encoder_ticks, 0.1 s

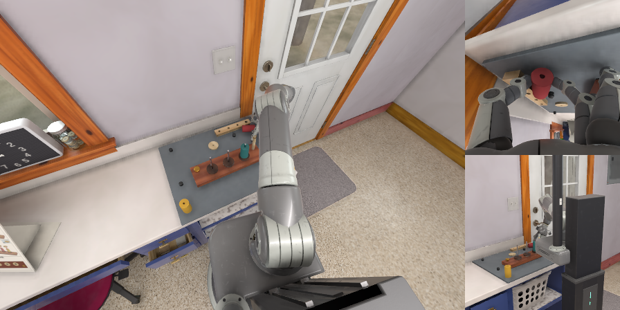R joints 13 76 -29 54 36 88 110, 736 -187 822, 12 49 -87, -98 17 -4, 36, tips 0 -32 175, 30 111 168, 0 27 177, -30 110 168. Torso joints 804. Base. Head -15 56. Camera 9 138 1661, 55 -14 -82, -25 -97 0
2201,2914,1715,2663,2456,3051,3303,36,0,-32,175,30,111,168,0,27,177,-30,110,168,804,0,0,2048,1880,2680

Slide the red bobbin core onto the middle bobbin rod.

2200,2907,1714,2668,2453,3054,3302,21,0,-11,169,30,103,173,0,-4,165,-30,102,173,804,0,0,2048,1881,2680
